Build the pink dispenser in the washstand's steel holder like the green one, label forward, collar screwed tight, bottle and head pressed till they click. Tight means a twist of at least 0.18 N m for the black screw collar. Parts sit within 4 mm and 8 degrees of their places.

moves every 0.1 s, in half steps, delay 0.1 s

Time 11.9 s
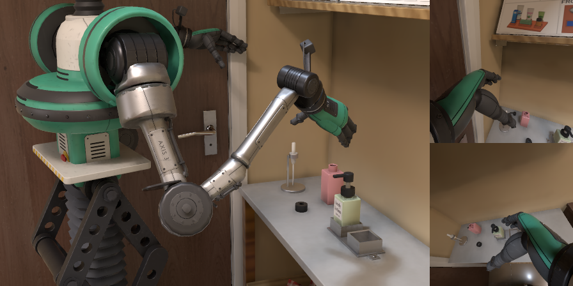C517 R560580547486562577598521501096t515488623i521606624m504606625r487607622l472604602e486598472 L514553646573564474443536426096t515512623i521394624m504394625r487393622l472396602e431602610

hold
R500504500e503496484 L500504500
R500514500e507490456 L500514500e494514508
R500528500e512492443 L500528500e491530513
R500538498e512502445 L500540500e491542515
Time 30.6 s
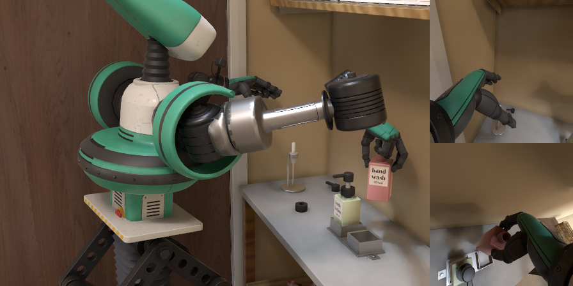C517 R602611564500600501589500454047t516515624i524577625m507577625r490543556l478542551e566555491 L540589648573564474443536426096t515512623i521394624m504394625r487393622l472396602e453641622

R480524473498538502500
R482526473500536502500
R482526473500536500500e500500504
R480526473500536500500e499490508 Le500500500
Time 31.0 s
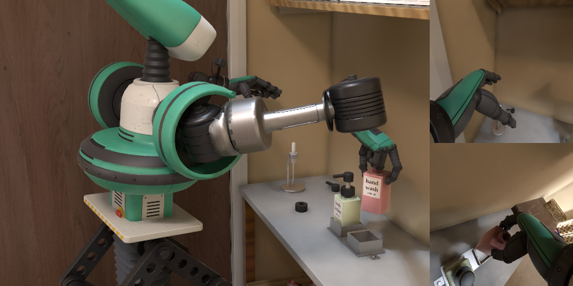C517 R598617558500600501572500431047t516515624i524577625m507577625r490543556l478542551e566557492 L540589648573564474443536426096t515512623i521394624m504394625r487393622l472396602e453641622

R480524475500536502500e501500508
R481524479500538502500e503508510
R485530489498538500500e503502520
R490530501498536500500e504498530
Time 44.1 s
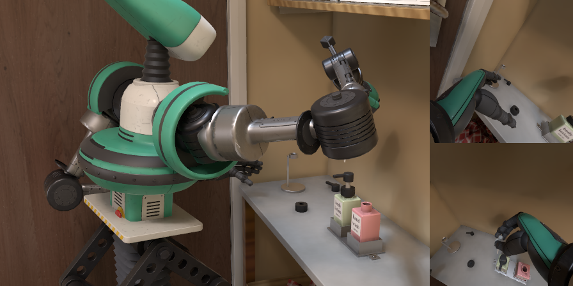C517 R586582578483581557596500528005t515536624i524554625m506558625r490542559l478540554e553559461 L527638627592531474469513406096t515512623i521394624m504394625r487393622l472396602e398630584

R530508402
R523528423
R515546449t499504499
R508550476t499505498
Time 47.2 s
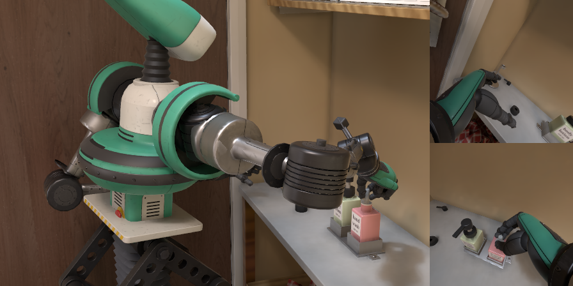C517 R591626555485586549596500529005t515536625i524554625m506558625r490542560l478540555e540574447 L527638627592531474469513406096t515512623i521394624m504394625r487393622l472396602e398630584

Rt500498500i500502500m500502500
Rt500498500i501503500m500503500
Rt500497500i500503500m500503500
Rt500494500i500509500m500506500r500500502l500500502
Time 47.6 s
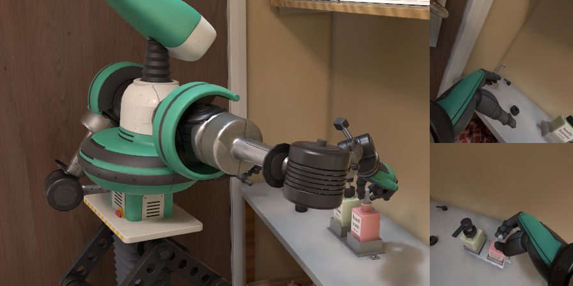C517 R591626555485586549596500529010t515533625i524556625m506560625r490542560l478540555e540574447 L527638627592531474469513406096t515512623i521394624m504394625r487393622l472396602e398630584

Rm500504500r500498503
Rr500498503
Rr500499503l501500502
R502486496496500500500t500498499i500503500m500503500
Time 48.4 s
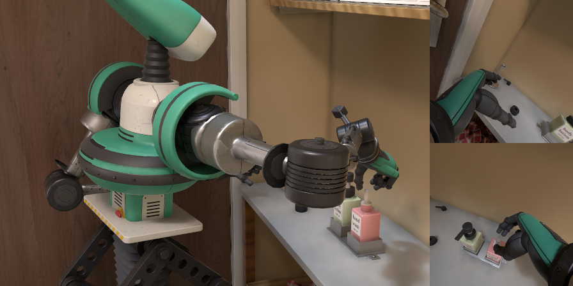C517 R591618555487589543596500529029t515525624i524569625m506569625r490540566l478540559e540573448 L527638626592531474469514406096t515512623i521394624m504394625r487393622l472396602e398630584

R460454586482496495500l501500501
R458470594482496495500t500495500i500504500m500504500
R454492599484498495500
R454514597484498495500t501495500i500504500m500504500e561450618
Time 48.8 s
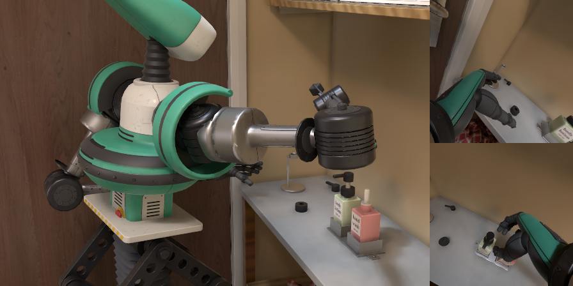C517 R582610573490595531595500531038t514521624i524573625m506573625r490540566l479539560e554563462 L527638627592531474469513406096t515512623i521394624m504394625r487393622l472396602e398630584

R454530595484496495500
R456544591484498495500t500497500i500503500m500503500
R458554588486498495500
R461562580486498495500t500498500i500502500m500502500e518500621
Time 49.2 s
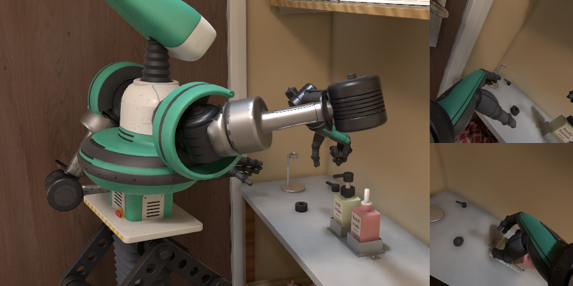C517 R573618593493598519594501533046t515516624i524577625m506577625r490540566l479539560e565555489 L527638627592531474469513406096t515512623i521394624m504394625r487393622l472396602e398630584

R463570572488496495500
R468578566490498495500i500502500
R470584562490498495500i500501500
R472582556490498495500e488536593
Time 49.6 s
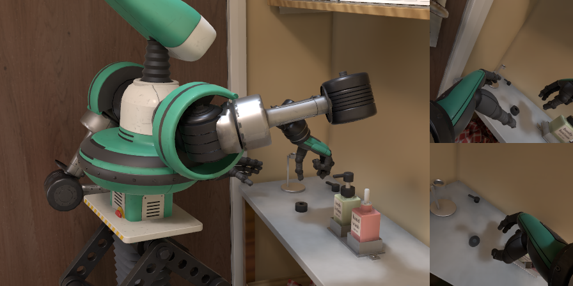C517 R566634608496599509594501534049t515515624i524579625m506579625r490540566l479539560e568558514 L527638627592531474469513406096t515512623i521394624m504394625r487393622l472396602e398630584

R475576548492498495500e483534583
R482566537492498495500t500499500m500501500
R491554519492498495500
R498536506494498496500
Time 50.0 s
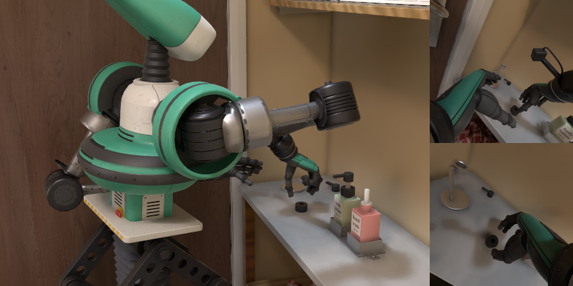C517 R561650617499600502593501536049t515515624i524579625m506579625r490540566l479539560e565566532 L527638627592531474469513406096t515512623i521394624m504394625r487393622l472396602e398630584

R500516498496500498500
hold
hold
hold
R504510500502498500500t500501500m500499500
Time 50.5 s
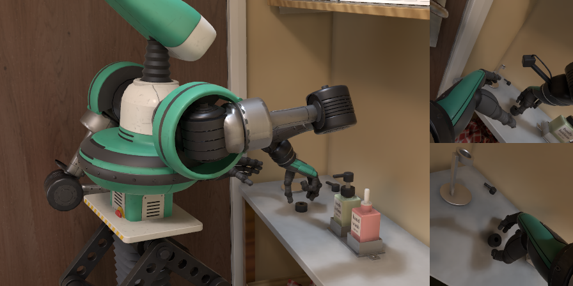C517 R562653617500600499593500536050t515514624i524579625m506580625r490540566l479539560e564569535 L527638627592531474469513406096t515512623i521394624m504394625r487393622l472396602e398630584

R508522501t500502500i500498500m500498500
R506528498t500504500r500500499l500500499
R502524500t500501500r500501500l500499500
R500516500t500504500i500498500m500498500r500500499
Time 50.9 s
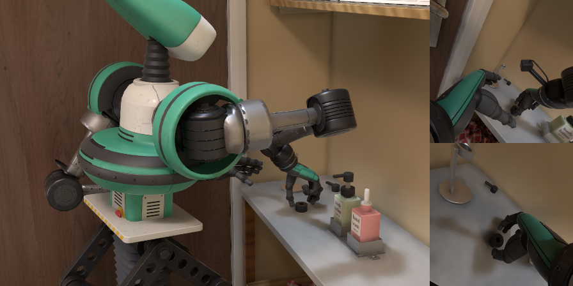C517 R563657617500600500593500537047t515516624i524578625m506578625r490540566l479539560e564571535 L527638627592531474469513406096t515512623i521394624m504394625r487393622l472396602e398630584

Rt500499500i499500500m500499500r500500501
Rt500499500r500500501
Rt500502500i500498500m500498500r500500501
R500498500t500505500i500496500m500495500r500500499l500501500
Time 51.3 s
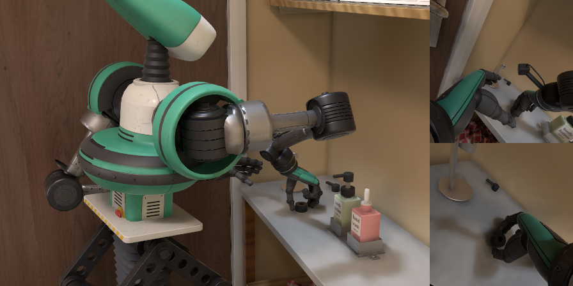C517 R563659617500600500593500537045t515517624i523577625m506577625r490540567l479538560e563572536 L527638627592531474469513406096t515512623i521394624m504394625r487393622l472396602e398630584

Ri500496500r500500499
Rt500504500i500496500m500495500
Rt500504500i500496500m500496500
Ri500496500m500496500
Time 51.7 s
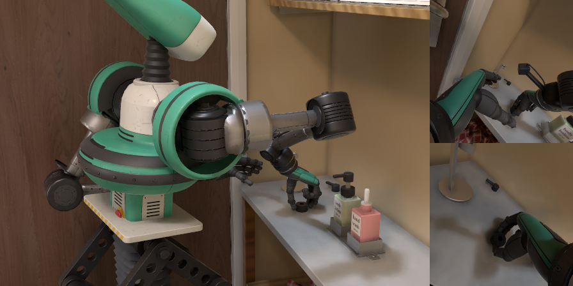C517 R563659617500600500593500537034t515522624i523572625m506571625r490540566l478539560e564572536 L527638627592531474469513406096t515512623i521394624m504394625r487393622l472396602e398630584

Rt500504500i500496500m500495500
Rt500499500i500496500m500501500
Rt500503500i501500500m500499500
Rt500508498i500499499m500497498r500500499l501500499
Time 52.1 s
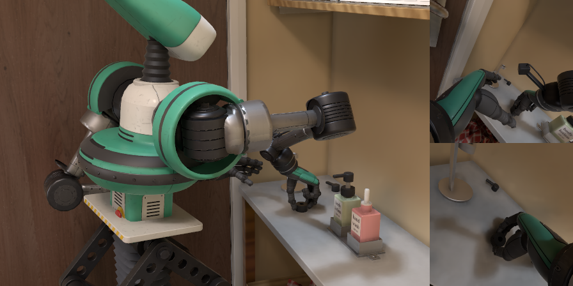C517 R563659617500600500593500537032t515522625i524568625m506569625r490540566l478539560e564572536 L527638627592531474469513406096t515512623i521394624m504394625r487393622l472396602e398630584

Rt501513497i499497499m500494498r500500497l501500497
Ri499495499
Rr500500497l501500497
Ri499494499m500493498r500500497
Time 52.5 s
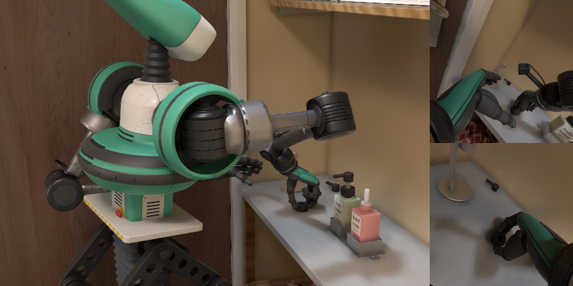C517 R563659617500600500593500537029t515525624i524569625m506569625r490540563l479539557e564572536 L527638627592531474469513406096t515512623i521394624m504394625r487393622l472396602e398630584

Rl500500498
Rt501511498r500500497l500500498
Rl500500498
R500496500t501512497r500501497l500501498
R500474500l500501498e502480494
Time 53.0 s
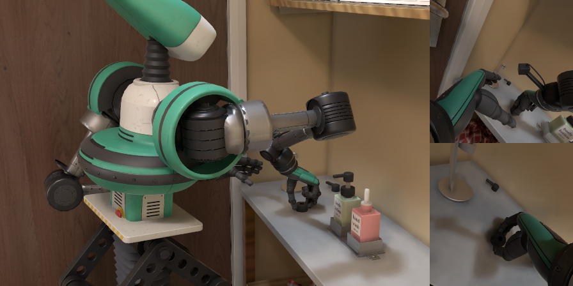C517 R563659617500600500593500537029t516524624i523568625m506568625r490540559l479540554e564572536 L527638627592531474469513406096t515512623i521394624m504394625r487393622l472396602e398630584

R502448498e503466492
R505426490r500501499l500501498e508456474
R511414479e511450459
R518410463e512448445
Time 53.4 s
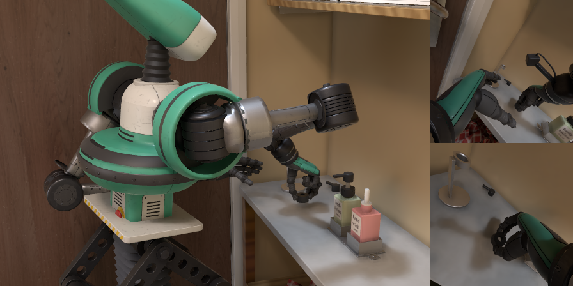C517 R563649617500600500593500536029t516525624i523568625m506568625r490541557l478541552e564566533 L527638627592531474469513406096t515512623i521394624m504394625r487393622l472396602e398630584

R525410450r499501499e510446431
R530410442
R530412438
R532418434
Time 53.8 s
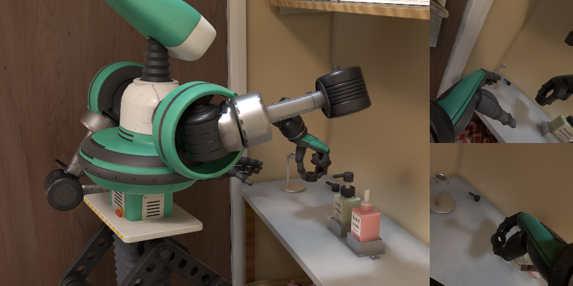C517 R568629607500600501593499537029t516525624i523568625m506568625r490542556l478541551e567555519 L527638627592531474469513406096t515512623i521394624m504394625r487393622l472396602e398630584

R537426428
R539434420e488478403
R542444414e482484399
R544456409
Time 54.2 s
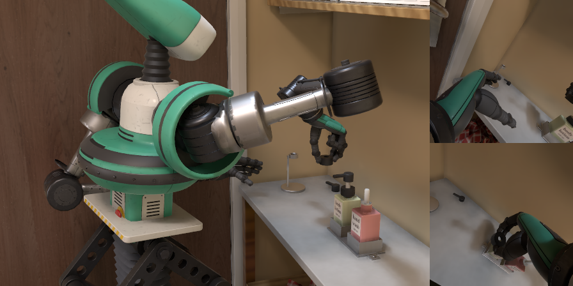C517 R575613591500600501593499537029t516525624i523568625m506568625r490542556l478541551e566550499 L527638627592531474469513406096t515512623i521394624m504394625r487393622l472396602e398630584

R546468405
R546492405
R546514407
R542530414
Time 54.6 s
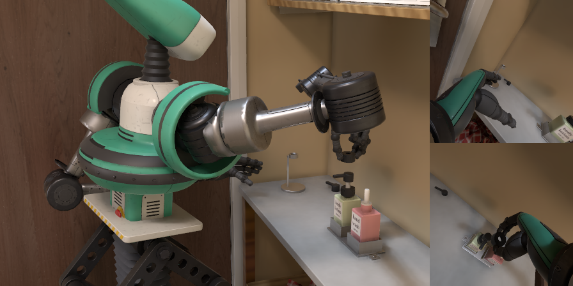C517 R585607571500600501593500537029t516525624i523568625m506568625r490542556l478541551e560553476 L527638627592531474469513406096t515512623i521394624m504394625r487393622l472396602e398630584

R535536428
R523538451498502500500
R512534475
R505520492
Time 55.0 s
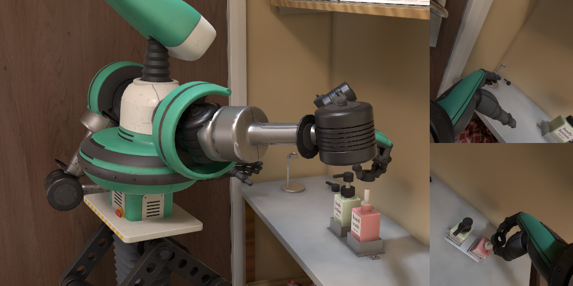C517 R592614556500600501593500536029t516525624i523568625m506568625r490542556l478541551e554562462 L527638626592531474469513406096t515512623i521394624m504394625r487393622l472396602e398630584

hold
hold
hold
R494510502
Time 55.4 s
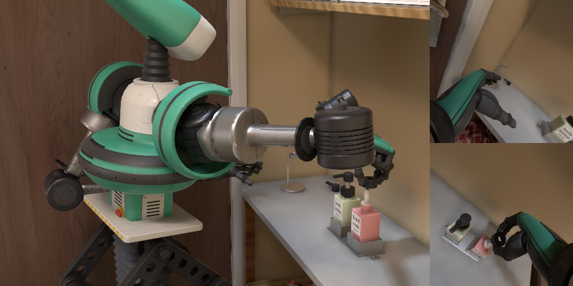C517 R593617555500600500593500536029t516525624i523568625m506568625r490542556l478541551e554563462 L527638627592531474469513406096t515512623i521394624m504394625r487393622l472396602e398630584

R488520503500500498500e500500500
R490528503
R498530502
R500534500
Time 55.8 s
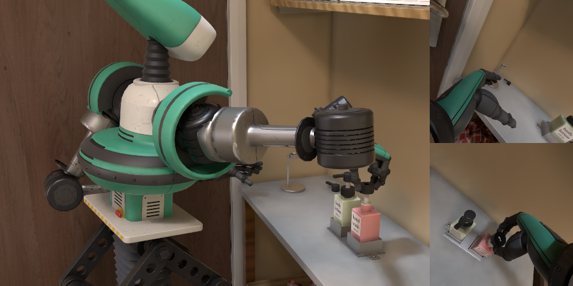C517 R591621556501600500593499536029t516525624i523568625m506568625r490542556l478541551e554563462 L527638627592531474469513406096t515512623i521394624m504394625r487393622l472396602e398630584

R500536498
R500534500
R500530500
R500518500
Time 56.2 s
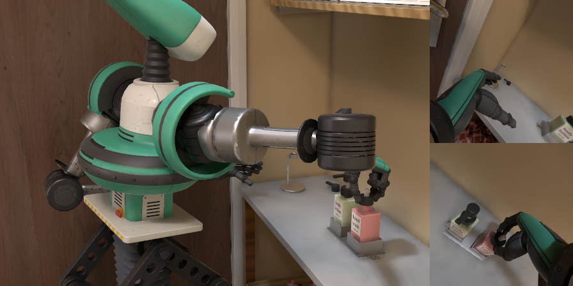C517 R591629555501600500593499536029t516525624i523568625m506568625r490542556l478541551e555565463 L527638627592531474469513406096t515512623i521394624m504394625r487393622l472396602e398630584

R498508500
hold
hold
R498504502500526500500t500517496i499491498m499490497r500501500e517486521
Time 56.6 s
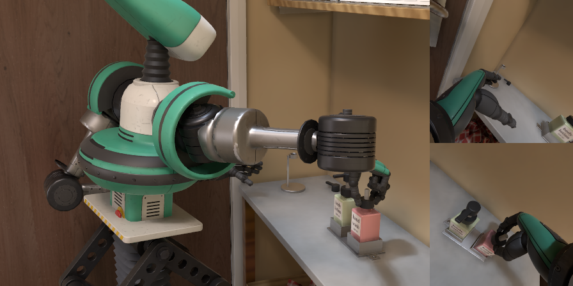C517 R591630555501600500593499536029t515525624i523568625m506569625r490542556l478541551e555566463 L527638626592531474469513406096t515512623i521394624m504394625r487393622l472396602e398630584

R498504502500556500500t501519495i499490497
R498504502500578502500t502520495m500489497
R498504502500590502500e543478585
R498504502500594502500m500489496
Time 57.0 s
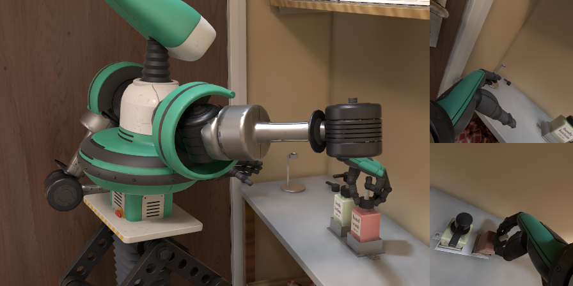C517 R591630555501600501600499493028t514526624i523568625m506569625r490543556l478541551e560563471 L527638627592531474469513406096t515512623i521394624m504394625r487393622l472396602e398630584

R498504502498594500500t504519495
R498504502498594502500e525500584
R498504502500594502500
R498504502500596502500e513502575
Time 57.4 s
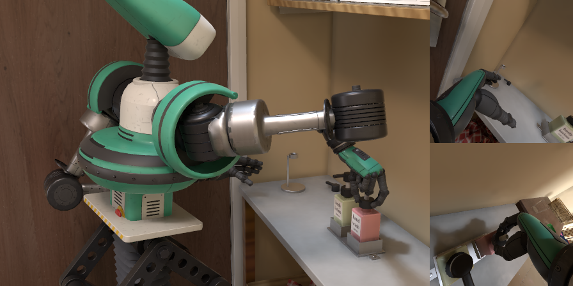C517 R592630555501600500572500431028t514526624i524568625m506569625r490543556l478541551e567561490 L527638627592530474469514406096t515512623i521394624m504394625r487393622l472396602e398630584

R496504502498594502500e506478568
R498504502498582502500e500470560
R498504502500568502500e499482544
R498502502500542500500
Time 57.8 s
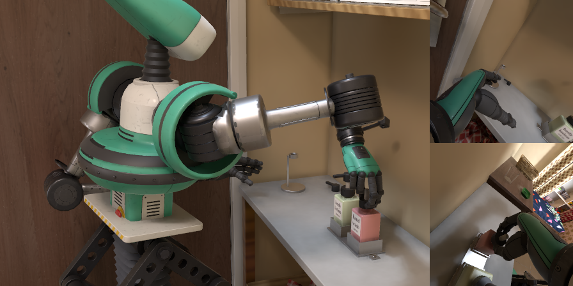C517 R592630555501600499516499401028t515526624i524568625m506569625r490543556l478541551e568557503 L527638627592531474469513406096t515512623i521394624m504394625r487393622l472396602e398630584

hold
hold
hold
R498504502500500502500t501510498i499495499m500494499
Rt499500500i500499500m500499500
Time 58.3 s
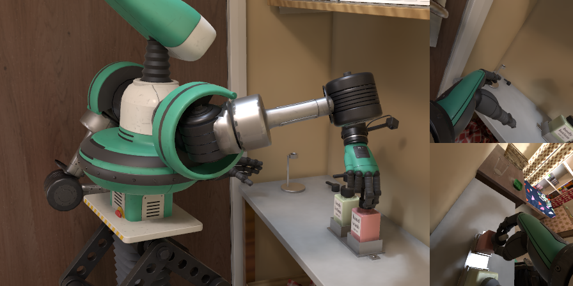C517 R592630555501600499504499400028t516526624i524568625m506569625r490543556l478541551e568557506 L527638626592531474469513406096t515512623i521394624m504394625r487393622l472396602e398630584

Rt500499500i500501500m500501500
Rt500498500i500501500m500501500
R498502502t500498500i500502500m500502500
Rt500497500i500502500m500502500
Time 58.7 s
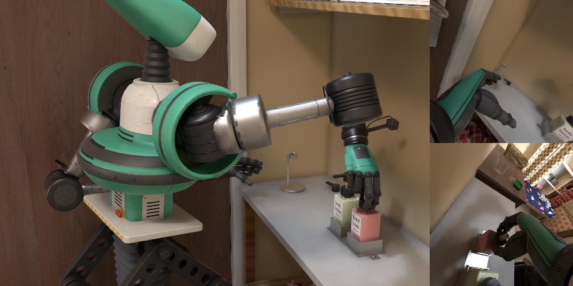C517 R592631555500600499504499400032t515524624i524570625m506571625r490543556l478541551e568557506 L527638627592531474469513406096t515512623i521394624m504394625r487393622l472396602e398630584

Rt500495500i500505500m500505500r500499502l500500502
Ri499506500r501497504l500499503
Ri500503500r500498506l501498506
Rr500499503l500499503
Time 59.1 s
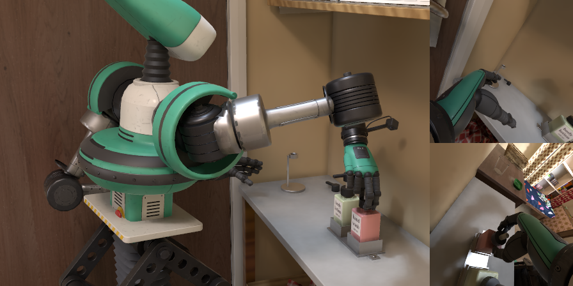C517 R591631556500600499504499400042t515519624i524576625m506576625r490541559l478541553e568557506 L527638627592531474469513406096t515512623i521394624m504394625r487393622l472396602e398630584

R500500500500486500500t500499500r500500502l500500502
R500500500500458500500r500500502l500500502
R500498500500432500500e494478474
R500498500502412500500r500500502
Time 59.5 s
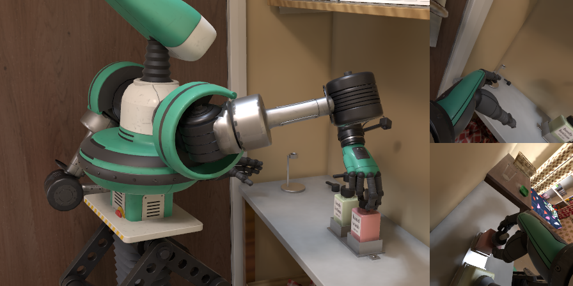C517 R592631556500600499525499403043t515518624i524576625m506576625r490540563l478540557e568557505 L527638627592531474469513406096t515512623i521394624m504394625r487393622l472396602e398630584

R498498500500402500500r500500502l501500502
R498498500500400498500r500500502e487488429
R498500500500398498500e484506413
R498500500500398500500
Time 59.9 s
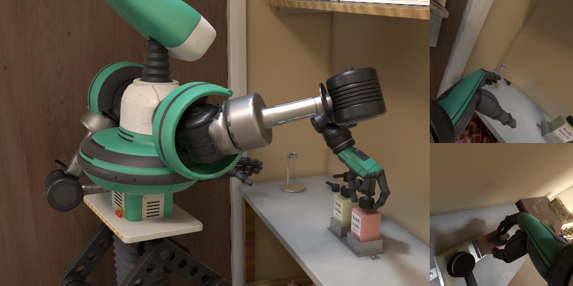C517 R591631556501600500583499444043t515518624i524576625m506576625r490540566l479540559e566553493 L527638627592531474469513406096t515512623i521394624m504394625r487393622l472396602e398630584

R498500498500400500500e471544392
R500498498502400500500
R500500496502398500500e452552397
R500498496502398500500
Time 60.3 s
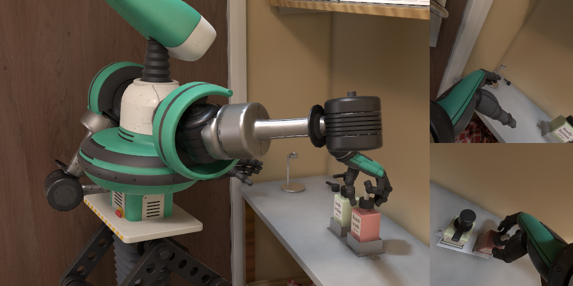C517 R591631556500600500599500517043t515518624i524576625m506576625r490540566l479540559e560560472 L527638627592531474469513406096t515512623i521394624m504394625r487393622l472396602e398630584

R500500496502404500500
R502500496502412500500
R502500496502418500500
R502500498502420502500
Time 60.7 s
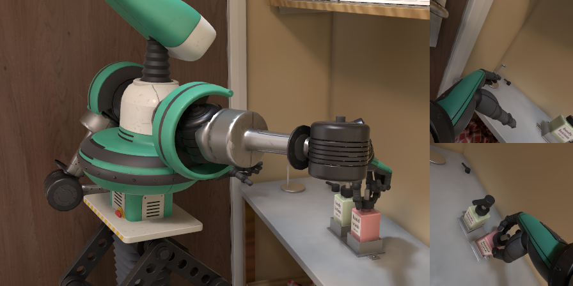C517 R590631555501600500564500577043t515518624i524576625m506576625r490540566l479540559e551567458 L527638627592531474469513406096t515512623i521394624m504394625r487393622l472396602e398630584

R502500498502422502500
R504498498502422502500
R504498498502418502500e522506527
R502500500502412502500
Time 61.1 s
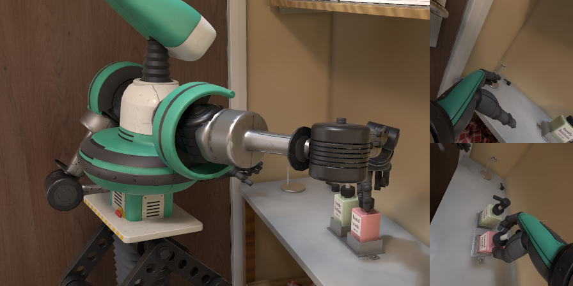C517 R591631555501600500510500600043t515518624i524576625m506576625r490540566l479540559e551568458 L527638627592531474469513406096t515512623i521394624m504394625r487393622l472396602e398630584

R500500500500404502500
R502498502500402502500
R500500502502414502500
R500500500502434502500
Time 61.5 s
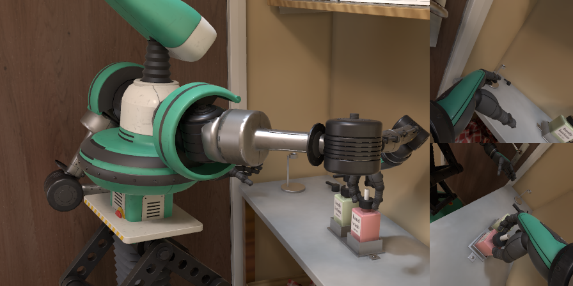C517 R591631555500600501444499583043t515518624i524576625m506576625r490540566l479540559e559569469 L527638627592531474469513406096t515512623i521394624m504394625r487393622l472396602e398630584

R500498500500464500500
R500498500498488500500
hold
Rt500503500i500497500m500497500
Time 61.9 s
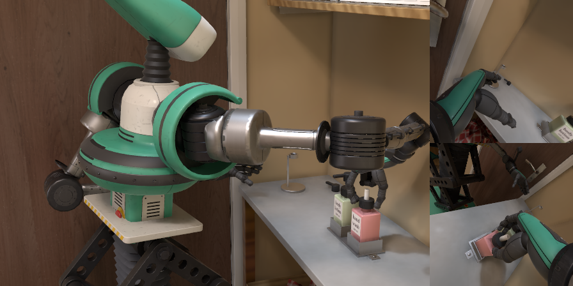C517 R591630555500600501426499567043t515518624i524576625m506576625r490540566l479540559e563569476 L527638627592531474469513406096t515512623i521394624m504394625r487393622l472396602e398630584

Rt500504500i500495500m500495500
Rt500504500m500495500
Rt500504500i500496500m500495500
Ri500496500m500495500
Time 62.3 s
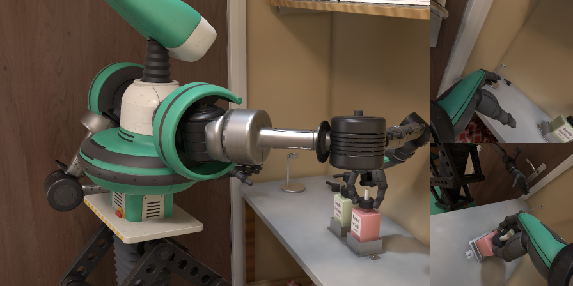C517 R591630555500600500426499568035t515522624i524571625m506571625r490540566l479540559e563569476 L527638627592531474469513406096t515512623i521394624m504394625r487393622l472396602e398630584

Rt500503500i500496500m500495500
Rt500499500i500496500m500500499
Ri500496500m500501499
Ri500498500
Rt501513498i499495499m500493499r500500499l500500499
Rt501522495i498491498m500488497r500500497l500500497
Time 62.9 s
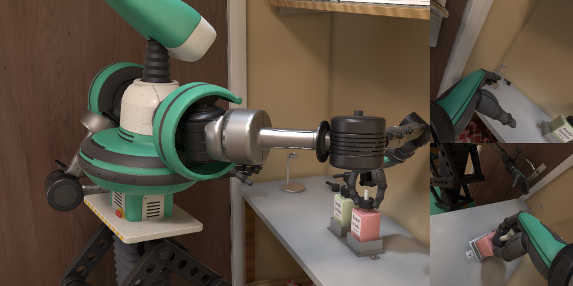C517 R591630555500600500426499568032t515522624i524567625m506570625r490540566l479540559e563569476 L527638627592531474469513406096t515512623i521394624m504394625r487393622l472396602e398630584

Rt501519495i498492497
R500500500500506500500t501521494i498490497m499489496r500500497l501500497
R500500500500530500500r500500497
R500500500500558500500l501501498e475496452
